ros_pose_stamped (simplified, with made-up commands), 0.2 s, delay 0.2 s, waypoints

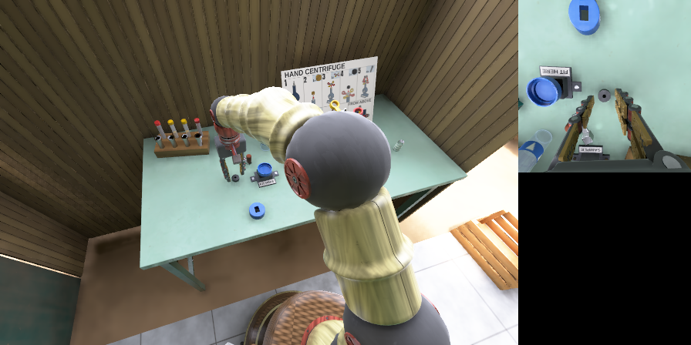R 492 404 50, -1 0 -100, -56 83 1, 44. Base. Camera 47 212 710, 57 13 -81, 22 -98 0
pose: {position: {x: 0.4921, y: 0.4044, z: 0.0499}, orientation: {x: 0.290, y: -0.957, z: -0.003, w: 0.003}}
gripper: {position: 0.0441}
base: {forward: 0.0000, left: 0.0000, turn_left: 0.000}

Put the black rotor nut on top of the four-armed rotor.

pose: {position: {x: 0.4916, y: 0.4031, z: 0.0268}, orientation: {x: 0.290, y: -0.957, z: -0.002, w: 0.005}}
gripper: {position: 0.0181}
base: {forward: 0.0000, left: -0.0003, turn_left: 0.000}
